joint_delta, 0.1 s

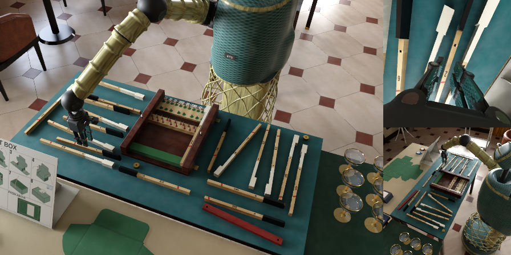R joints 121 -3 -20 74 24 -51 56, 899 -359 867, 0 0 -100, 98 18 0, 26. Torso joints 589. Base. Camera 1557 547 2050, -60 -33 -73, -50 86 2

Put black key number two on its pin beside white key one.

R483510499484499502496500 B500500500
